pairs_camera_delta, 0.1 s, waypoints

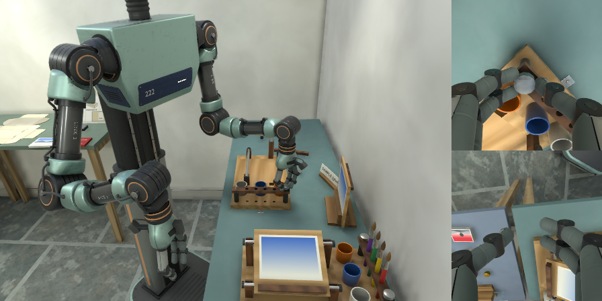R -119 273 715, 16 89 43, 17 -45 88, 29, tips 0 -24 146, 12 23 146, -12 23 146. L 223 131 1125, 6 87 48, -78 34 -52, 17, tips 0 17 145, 12 -17 146, -12 -17 146. Base. Camera 767, -6 -88 -48

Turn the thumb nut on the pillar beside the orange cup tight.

R: position x=+0 y=+0 z=+0 rotation rx=-0.1 ry=+0.2 rz=+0.2 grip=+1 thumb thumb_x=+0 thumb_y=+0 thumb_z=+0 index index_x=+0 index_y=+0 index_z=+0 middle middle_x=+0 middle_y=+0 middle_z=+0 | L: position x=+0 y=+0 z=+0 rotation rx=+1.2 ry=+14.8 rz=+8.3 grip=-15 thumb thumb_x=+0 thumb_y=-6 thumb_z=-2 index index_x=+0 index_y=+4 index_z=-1 middle middle_x=+0 middle_y=+3 middle_z=-1 | base forward=+0 left=+1 turn_left=+0.0
